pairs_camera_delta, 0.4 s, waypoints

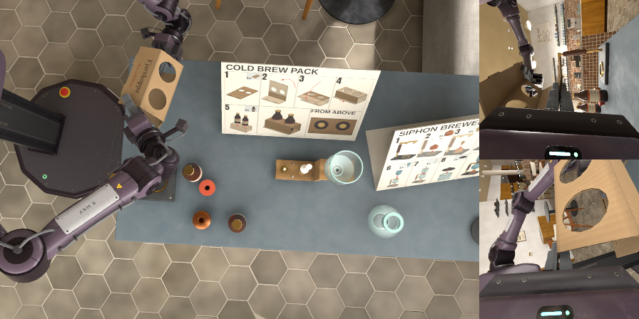R -287 -152 1168, -50 -77 39, 15 36 92, 2. L -242 -236 1327, -26 91 -32, 16 37 91, 2. Camera 1436, -1 -9 -100

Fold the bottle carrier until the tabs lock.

R: position x=-17 y=+6 z=+46 rotation rx=-9.0 ry=+32.9 rz=-11.2 grip=-2 | L: position x=-12 y=-11 z=-9 rotation rx=+4.6 ry=-15.8 rz=+5.4 grip=-2
